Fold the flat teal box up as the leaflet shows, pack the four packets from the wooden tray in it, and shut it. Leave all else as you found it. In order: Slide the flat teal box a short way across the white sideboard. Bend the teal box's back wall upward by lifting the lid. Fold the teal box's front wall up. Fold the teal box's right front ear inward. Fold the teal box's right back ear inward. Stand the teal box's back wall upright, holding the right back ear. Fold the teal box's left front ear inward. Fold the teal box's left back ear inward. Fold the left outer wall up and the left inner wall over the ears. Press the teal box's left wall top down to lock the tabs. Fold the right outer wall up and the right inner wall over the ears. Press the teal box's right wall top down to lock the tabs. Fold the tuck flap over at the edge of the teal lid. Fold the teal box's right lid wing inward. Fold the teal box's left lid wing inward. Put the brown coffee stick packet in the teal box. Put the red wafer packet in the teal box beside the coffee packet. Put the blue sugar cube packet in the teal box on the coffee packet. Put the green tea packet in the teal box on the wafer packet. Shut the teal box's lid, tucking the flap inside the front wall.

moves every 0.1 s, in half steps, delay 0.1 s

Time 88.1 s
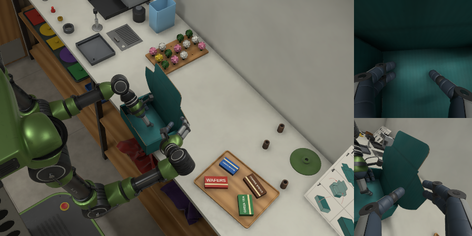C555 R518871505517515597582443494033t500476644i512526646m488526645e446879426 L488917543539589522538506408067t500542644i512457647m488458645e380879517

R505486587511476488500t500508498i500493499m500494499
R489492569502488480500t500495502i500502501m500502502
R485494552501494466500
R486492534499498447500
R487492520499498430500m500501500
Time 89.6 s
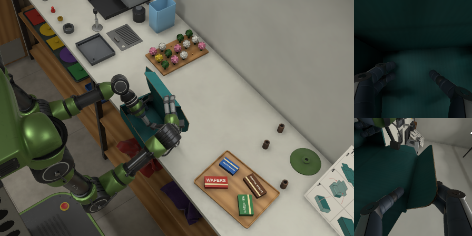C555 R513865524501509600466406509036t500473646i512529647m488525646e439880430 L488917543539589522538505408067t500542644i512457647m488457645e380879517

R485520505495496411500t500505499i500492498m500495499
R487524503495496411500t500499500i500495499m500499500
R489526504495494413500t500495501i500498500m500503501
R491526504496494417500t500494501
R493522505497496440500i500501500m500504500
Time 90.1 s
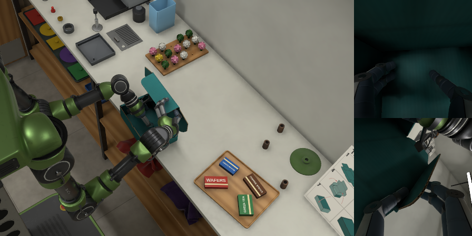C555 R510868524504510599417445508023t500482643i512525646m488519646e428883423 L488917543539589522538505408067t500542644i512457647m488458645e380879517

Rt500495501m500503500
R502510502t500495501
hold
Rt500496501i500499500
Rt500499501i500497500m500499500
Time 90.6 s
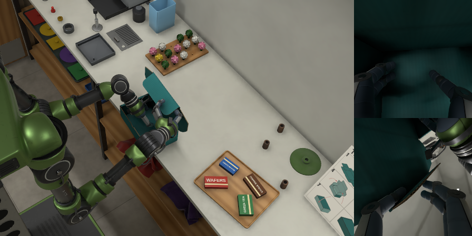C555 R508870524504510599405470507031t500477644i512527646m488523646e424883421 L488917543539589522538506408067t500542644i512457647m488458645e380879517

R506504501500500518500t500498501i500499500m500501500
R511496496503500550500t500490501i500506500m500509501
R516490491507500579500t500481501i500514500m500518501
R521486488508502596500t500479501i500516500m500520501
R527486481506502602500t500481500i500514500
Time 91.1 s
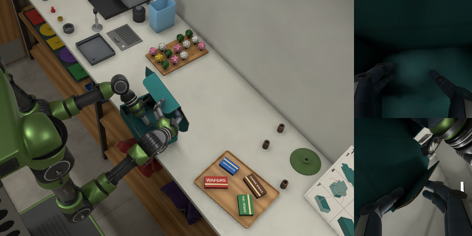C555 R509869523502509600414450507044t500470645i512533647m488530647e426883422 L488917543539589522538506408067t500542644i512457647m488458645e380879517

R531486470504502601500t500485499i500510499
R538490455501504598500t500489499
R541492442498506594500
R548496431487514585500t500502501i500499500
R552500419476526574500t500505501
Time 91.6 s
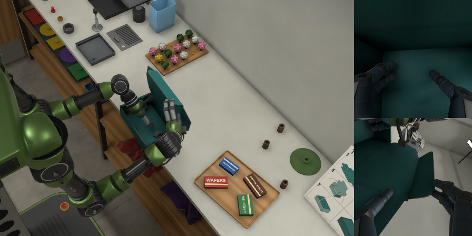C555 R516866516500506600467406506080t500449645i512549646m488544647e439881427 L488917543539589522538506408067t500542644i512457647m488458645e380879517

R562506421464534562500t500506501i500496501
R574514432458538550500
R586520463461534539500
R592524500471526530500i500498500
R578520536481516520500
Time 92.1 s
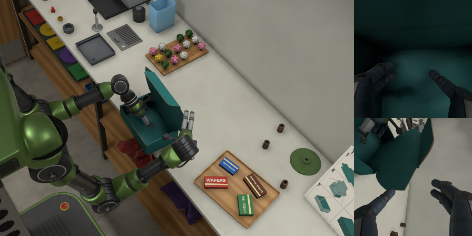C555 R529868501515530594514405528073t500454646i512545647m488544647e453876429 L488917543539589522538506408067t500542644i512457647m488458645e380879517

R552514561491508512500
R516508569496506507500
R482504564500508508500
R458502540505516515500
R447502509512526527500
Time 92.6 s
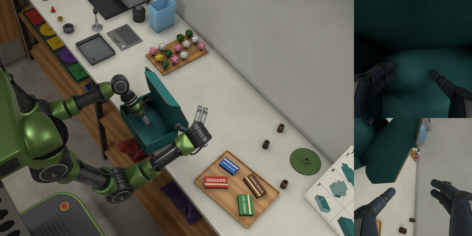C555 R538871512519539590527410533072t500455646i512545647m488544647e461872436 L488917543539589522538505408067t500542644i512457647m488457645e380879517

R447504482518538541500
R449508472521550554500
R450510475524558560500
R450514483527564563500
R452516496529566564500
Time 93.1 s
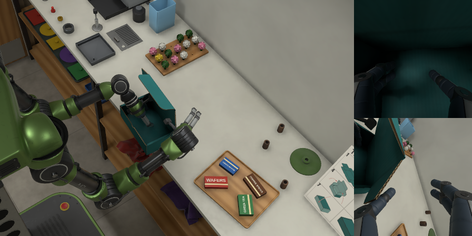C555 R528872508533536587558419512072t500455646i512545647m488544647e451877431 L488917543539589522538505408067t500541644i512457647m488457645e380879517

R456520507531568562500t500500499
R459520518536568559500
R464522525539570556500
R468522536542570550500t500497500
R474524545545570547500t500495500
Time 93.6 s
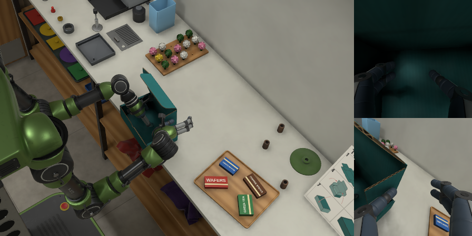C555 R520876509557537573580453462069t500458645i512545647m488544647e433882425 L488917543539589522538505408067t500541644i512457647m488457645e380879517

R482524553546570543500t500494501
R493526560545570538500t500494501
R501522553539558529500
R502514537525536516500t500496500
Rt500498500
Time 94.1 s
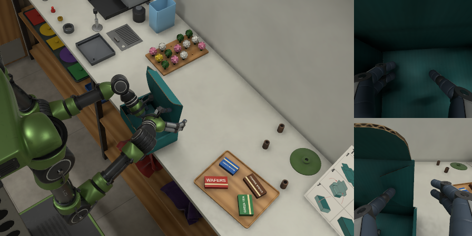C555 R517880518577538551557494418073t500454646i512544647m488544647e423883421 L488917543539589522538505408067t500542644i512457647m488457645e380879517

hold
hold
hold
R480502479494500507500t500500499
R456500456489498512500t500501500
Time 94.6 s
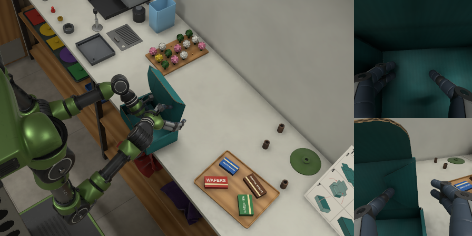C555 R517881520579537548552500414075t500452646i512544647m488544647e423883421 L488917543539589522538506408067t500542644i512457647m488457645e380879517

R436500437484498517500
R433500434484498519500t500502500
R436502445484498519500
R443504463482498517500 L493530503
R452506485482496515500 L491496502500500502500
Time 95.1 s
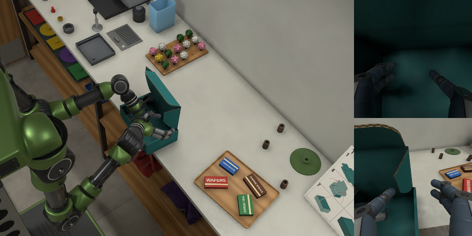C555 R504881508573551545553498415073t500454645i512544647m488544647e415883414 L488917543539589522538506408067t500542644i512457647m488457645e380879517

R458508503483494513500 L488454499502500498500
R462506514483494513500 L479410493506500489500
R461504518483494513500 L471374492515502479500t500502500i500499500
R463506521482494515500 L459376501522512474500m500499500
R470514526482496515500 L458390524529528470500
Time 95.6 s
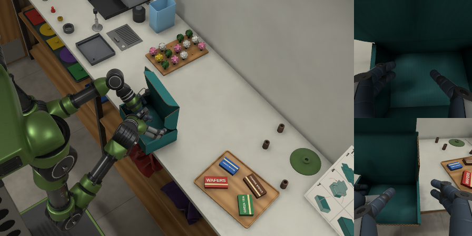C555 R496883509566563540557493418073t500454645i512544647m488544647e416884414 L485903543545586525538507408071t500544645i512457647m488457646e377880515

R482524537484496517500 L463414557537550471500i500499500
R492534545485498521500 L468432583544568475500
R503546552485500523500 L470442598548578476500
R511556554484500527500 L470446600552582477500
R519568553483500529500 L471448594555580473500
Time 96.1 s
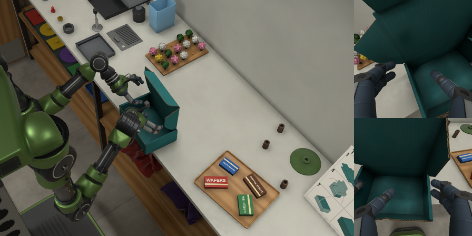C555 R493889517556576533559491420073t500454645i512544647m488544647e423883422 L478886557571567523503530405072t500545645i512456647m488456646e373881518

R524578550483500529500 L473450586560578470500
R526588540486500526500 L481454576564572469500
R526592530489500520500 L489458567568568468500
R520590519493500515500 L497462559570568470500
R516586510494500511500 L503466552571568475500
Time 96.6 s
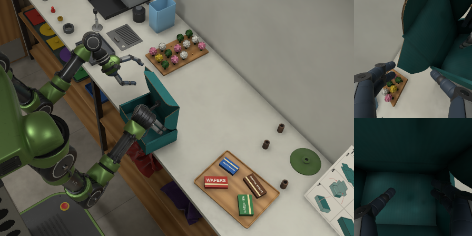C555 R498907526541588524561494421073t500454645i512544647m488544647e433881434 L475876574590543504469570436072t500545645i512456647m488456646e375879527

R509576506 L507470551568568480500
R506568501 L515474552560566487500
R502544500 L539484556544554495500
R499532496 L563492557528540502500
Rt500499501 L587500542515524505500
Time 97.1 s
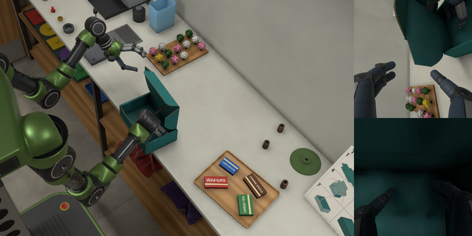C555 R500917528539589523561494421072t500455645i512544647m488546646e434880436 L478870585591536478461591488072t500545645i512456647m488456646e383873539

Rm500498501 L592504520
L577502484502502502500
Rm500497501 L555502457496494501500
L518500445483484502500
Rt500498502m500497502 L485502448471474504500
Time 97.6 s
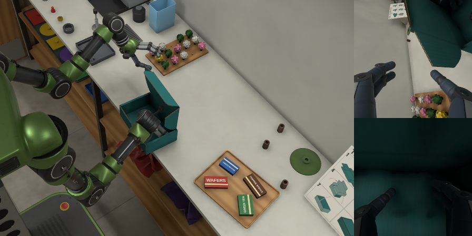C555 R500917528538589524561495421072t500455645i512544647m488546646e435880436 L494871585588539473458591493072t500545645i512456647m488456646e394865546

R499532496 L460504458454460506500
Rm500497502 L448508466441448508500
Rm500496502 L452512467433440508500
Rt500497501 L459514462429434507500
Rt500496501m500495502 L474516460427430505500
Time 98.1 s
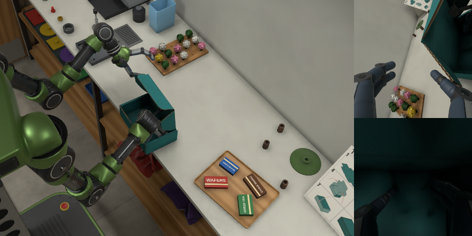C555 R499917528538589524561495421072t500456646i512544647m488546646e435880436 L485872577593536490464578449072t500545645i512456647m488456646e386872538

Rm500495502 L485518456428428501500t500500501
L498522454427428496500
Rt500496500 L508524455430428491500
Rm500495501 L520524453432428485500t500504500
L533526454436426482500t500506500
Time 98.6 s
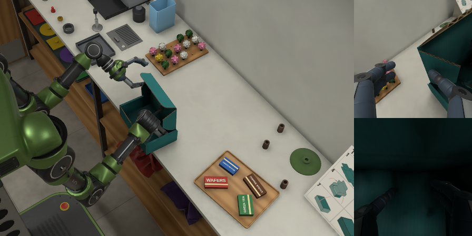C555 R500917528538589524561495421072t500456646i512544647m488545647e435880436 L483876569591537520503541409068t500541646i512456647m488456646e373880524

Rm500494501 L545526461439426479500t500506500
L552526468445430478500t500506500
L541518480463450482500
Rm500495502 L517512489
L472504488491492502500
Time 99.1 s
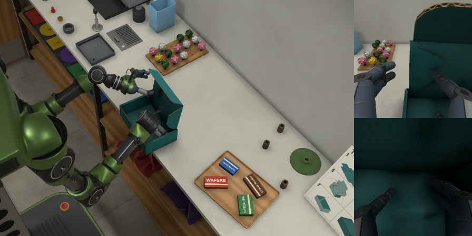C555 R500917528538589523561495421073t500454645i512544647m488544646e435880436 L491880562580538546549502413074t500547646i512456647m488456646e365883513

L431502481493500513500
L401500476494502519500t500500499
L388498480493504521500t500499499
L385494500491510523500
L384490524489516522500t500498500
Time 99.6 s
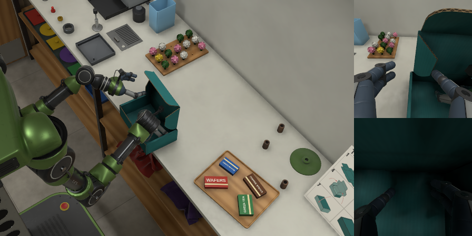C555 R500917528539589523561494421073t500454645i512544647m488544647e435880436 L474880558576547544549502413075t500548645i512456647m488456646e356884508

L385486547487524524500
L391484558487526522500
L422486548490520516500
L457494529
hold
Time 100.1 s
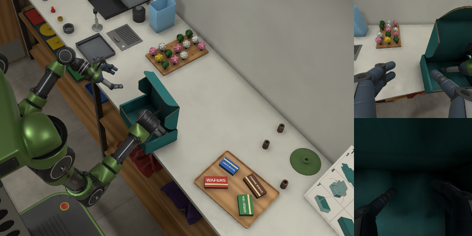C555 R500917528539589523561494421073t500455645i512544647m488545647e435880436 L453878566574560529536500407073t500546645i512456647m488456646e356883508

hold
Rm500495501
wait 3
L505504503
L507506504
Rt500497501
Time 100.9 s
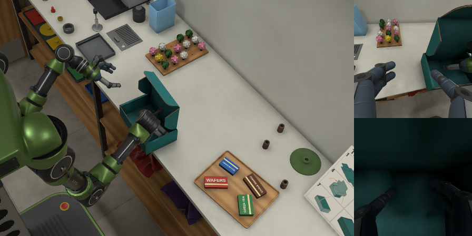C555 R500917528538589523561495421073t500455645i512544647m488545646e435880436 L452877567574561528535500406073t500546645i512456647m488456646e356883509

hold
hold
R495506503502502500500t500495501i500502500m500497501 L465494519495500503500t500503500i500497500m500496500
R492482510509506498500 L424486539491500504500t500509500i500490500m500490500
R483472533523512491500t500494500m500498501 L392478552487496503500
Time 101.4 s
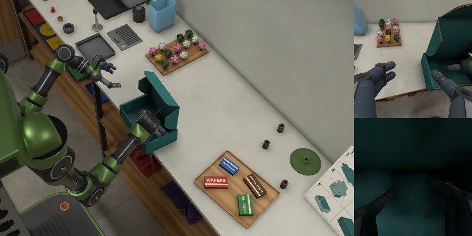C555 R500917528538589523561495421073t500454646i512545647m488544647e435880436 L451878567574562527535500406074t500546645i512456647m488456646e357883510

R476468552536520483500t500498500 L379474555488492499500t500507500
R485476558539520482500t500502499m500502500 L372474552490482492500m500497500
R502486556532516484500m500503499 L370474549489474483500
R529494553521510490500 L374478550488468479500
R550500552511504494500m500502499 L378478553489466477500
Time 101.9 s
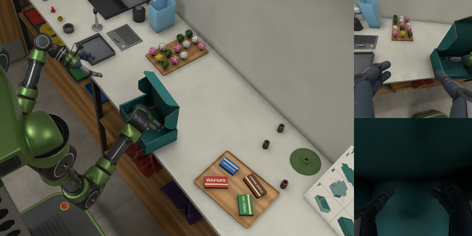C555 R498913538549580535551506414076t500452646i512546647m488544647e430882433 L428873579573562528542491410092t500555645i512446647m488446646e355884509

R561502550 L378480553489466475500
R565502547 L376478553488466473500
R564500545 L374478552486466470500
R555498537 L381478548486466472500
R509492504 L415484535490476479500
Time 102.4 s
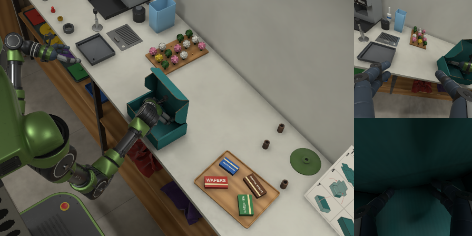C555 R510913548552577538550509414076t500452645i512546647m488546646e438878443 L402868590576551540558473423092t500555645i512446647m488446646e354884505

R460484467 L453492518
R423468438495496503500 L483496504
R413450428490494506500
R424426426481490510500
R439414421474490515500
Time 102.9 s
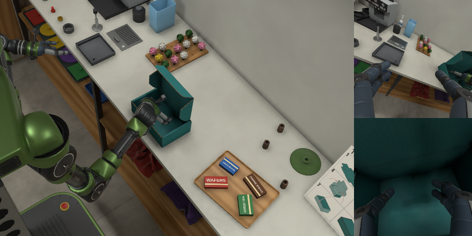C555 R503909543550578537551508415076t500452645i512546647m488546646e434880438 L392866595576546546563465431092t500555645i512446647m488446646e354884505

R471418406473504519500
R504436388475522519500
R537458369479546520500
R560472356484564519500
R576482349488576518500
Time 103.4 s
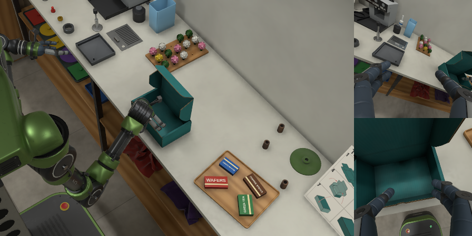C555 R498894523542588521545500411076t500452645i512546647m488546646e433881435 L392866595576546546563465431092t500555645i512446647m488446646e354884505

R586488349490584518500
R603492365494588517500
R620494383497590516500
R640496402499590514500
R654498415501590513500
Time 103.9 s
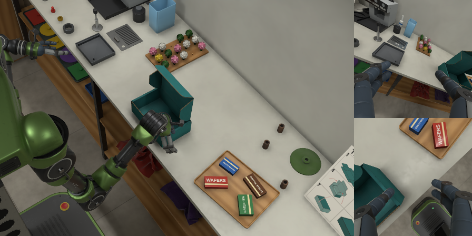C555 R516892494533594494489497401076t500452645i512546647m488546646e438880432 L392866595576546546563465431092t500555645i512446647m488446646e354884505

R662498423506590510500
R666498426507588506500
R666496426510586500500
R657496428511578498500
R614496447507554495500
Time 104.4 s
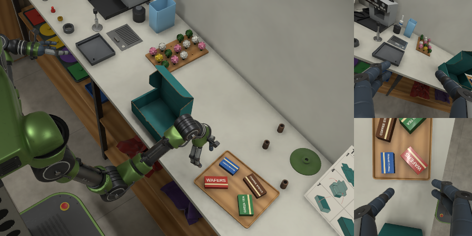C555 R549892478517597481433497426076t500452645i512546647m488546646e458872438 L392866595576546546563465431092t500555645i512446647m488446646e354884505

R562496471503530497500
hold
hold
R500498498500500498500
hold
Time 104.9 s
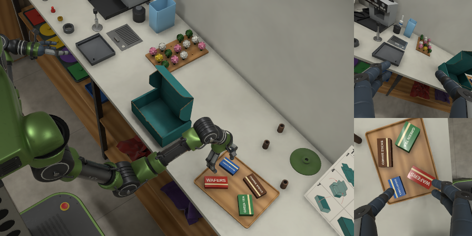C555 R563892471513597480417500444076t500452645i512546647m488546646e467867439 L392866595576546546563465431092t500555645i512446647m488446646e354884505

hold
hold
R498498498
R497496497 L495498497
R495494495 L495496497
hold
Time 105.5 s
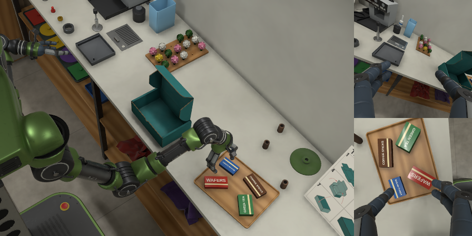C555 R563892471514597480417500444076t500452645i512546647m488546646e467867439 L392866595576546546563465431092t500555645i512446647m488446646e354884505

L497498497
hold
hold
hold
B502498500
B508489500
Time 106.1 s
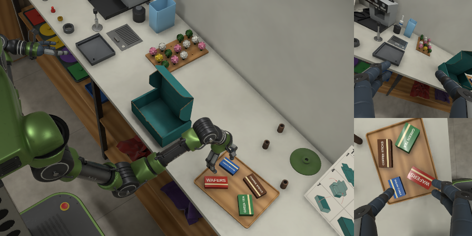C555 R563891471514597480417500444076t500452645i512546647m488546646e467868439 L391866595576546546563465431092t500555645i512446647m488446646e354884505

R500500498 B517476500
B526465501
B532457501
B534454500
B533455500
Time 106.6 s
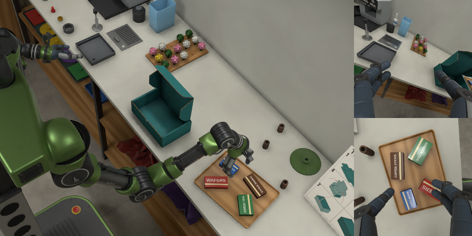C555 R582892465514597480417500444076t500452645i512546647m488546646e483867434 L410866589576546546563465431092t500555645i512446647m488446646e370884500

B528462500
B520473501
B510486500
hold
hold
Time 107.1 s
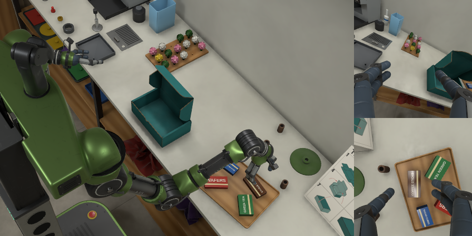C555 R600892459513597480417500444076t500452645i512546647m488546646e503868427 L428866583575547546564465431092t500555645i512446647m488446646e390884494

hold
hold
hold
L505498497
hold
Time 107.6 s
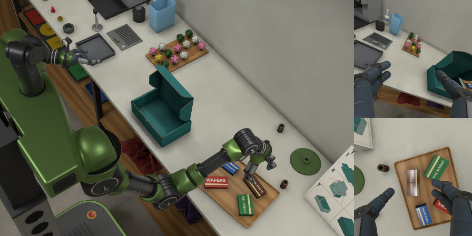C555 R599892460514597480417500444076t500452645i512546647m488546646e503867427 L427866583576546546563465431092t500555645i512446647m488446646e390884494

hold
hold
hold
hold
R500504498t500501500i500499500m500499500
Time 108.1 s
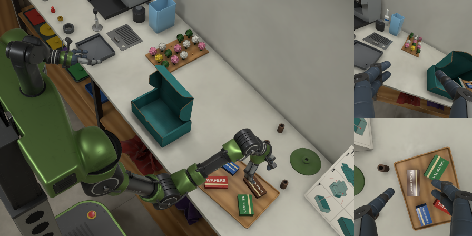C555 R599891460514597480417500444076t500452645i512546647m488546646e503868427 L427866583576546546563465431092t500555645i512446647m488446646e390884494

R498532498t500505500i500495500m500495500
R498564500
R498590500t500505500i500495500m500495500
R500596500500498500500t500505500i500495500m500495500
R498586498t500505500i500495500m500495500
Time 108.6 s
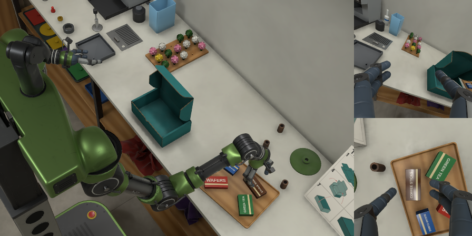C555 R599902460514597480417500444067t500457645i512541647m488541646e501869426 L427866583576546546563465431092t500555645i512446647m488446646e390884494

R498570498t500505500i500495500m500495500
R498554498500500500500t500505500i500495500m500495500
R498544500t500505500i500495500m500495500
R498528500t500505500i500495500m500495500
Rt500505500i500495500m500495500
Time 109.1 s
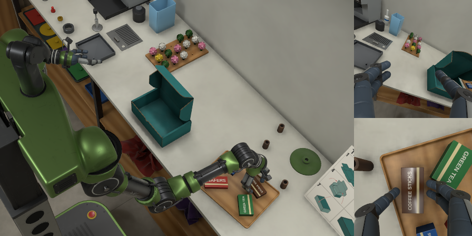C555 R599915460513597480417500444053t500465646i512535647m488534646e499870425 L427866583576546546563465431092t500555645i512446647m488446646e390884494

Rt500505500i500495500m500495500
Rt500505500i500495500m500495500
Rt500500499i500499500m500495500
Rt500502500i500498500m500499500
R498484500t500506499i500496499m500497499
R498460500t500510498i500494499m500496499
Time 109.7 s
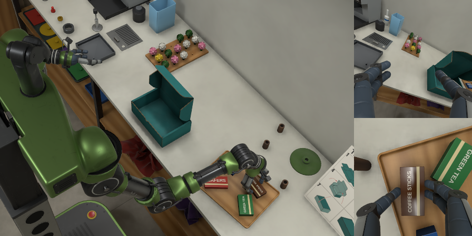C555 R599917460513597480417500444046t500467645i512531647m488529647e498871425 L427866583576546546563465431092t500555645i512446647m488446646e390884494

R489430504500496500500t500510498i500493499m500494499
R474406509500492500500i500492499m500493499
R445400517500482500500i500492498
R414406528500468500500
R387424539500456500500
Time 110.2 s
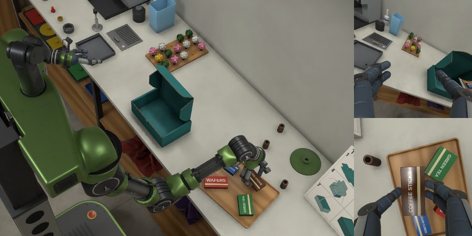C555 R594901462515597481421500439043t500470645i512531647m488529647e497871426 L427866583576546546563465431092t500555645i512446647m488446646e390884494

R367444545500448500500
R356464550500442502500
R349480553500438502500
R347492555500438502500
R343498554500438502500
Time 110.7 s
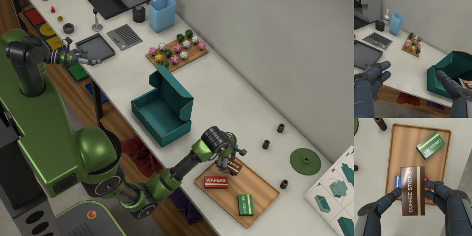C555 R566891472522597488450500413043t500470645i512531647m488529647e483878423 L427866583576546546563465431092t500555645i512446647m488446646e390884494

R343500554500438502500
R343500554500438502500
R343500554500438502500
R345500554502438502500
R350502559502438502500
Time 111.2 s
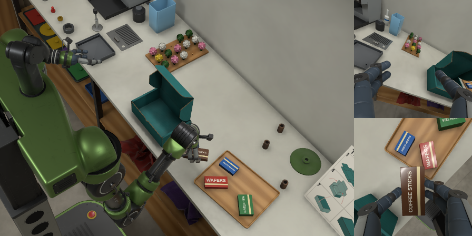C555 R534891484525597497492499400043t500470645i512531647m488529647e467882417 L427866583576546546563465431092t500555645i512446647m488446646e390884494

R360502570502438502500
R375502585500440502500
R394500602500442502500
R408500613500446502500
R414500620502452502500
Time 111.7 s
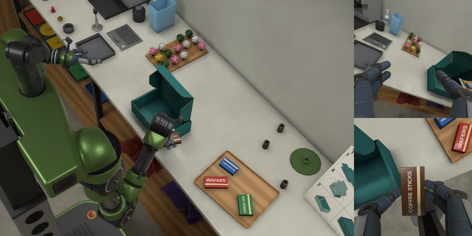C555 R508891501524597508535499406043t500470645i512531647m488529647e462883416 L427866583576546546563465431092t500555645i512446647m488446646e390884494

R418500623502460502500
R418500623502468502500
R420498624502478502500
R420498624
R433498602502494500500
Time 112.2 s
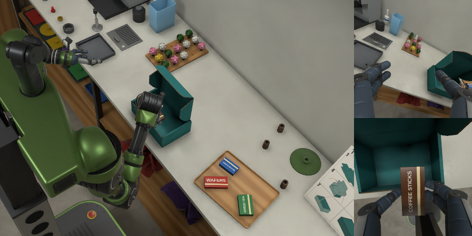C555 R491892527520597513557499418043t500470645i512531647m488529647e465879432 L427866583576546546564465431092t500555645i512446647m488446646e390884494

R458498562
hold
R495498503
R498498498
hold
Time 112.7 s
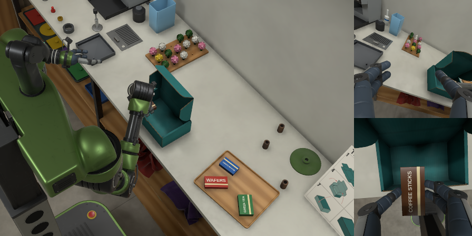C555 R484891537520597514558500419043t500470645i512531647m488529647e464876441 L427866583576546546563465431092t500555645i512446647m488446646e390884494

R503500503
R524506522
R548514543
R562530554500502500500
R561546550
